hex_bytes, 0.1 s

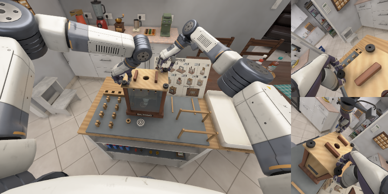R 117 383 539, 0 100 0, -99 0 -10, 29, tips 15 25 124, 24 68 126, 6 68 126, -10 40 66, -22 39 60. L -112 382 426, 0 100 0, 97 0 -24, 29, tips 15 -25 124, 24 -69 125, 7 -69 125, -10 -40 66, -21 -39 60. Base. Head 6 50. Camera 693, 0 76 65, 100 0 0

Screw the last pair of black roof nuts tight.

8008008008027FF844C8380180F8008017E38018007E98008008008008008008008008008007FF7FF836C7B8017E480080081E80080081D801800800800800800800800800800800800
